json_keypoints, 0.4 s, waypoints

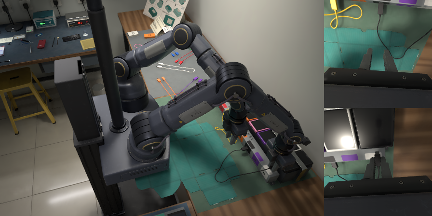R 527 -361 95, 3 0 -100, 1 -100 0, 12. L 407 -213 141, -1 0 -100, 0 -100 0, 26. Base. Camera -44 -774 998, 19 68 -71, 96 -28 -2
{"right": {"points": [524.2, -361.4, 214.8, 527.1, -345.0, 94.9, 527.3, -376.8, 94.7]}, "left": {"points": [407.4, -213.0, 261.0, 406.7, -235.8, 141.0, 406.6, -190.0, 141.0]}, "base": [0.0, 0.0, 0.000]}

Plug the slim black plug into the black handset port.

{"right": {"points": [535.3, -361.1, 215.5, 538.2, -350.6, 95.6, 538.3, -370.6, 95.5]}, "base": [-0.1, 0.0, 0.000]}
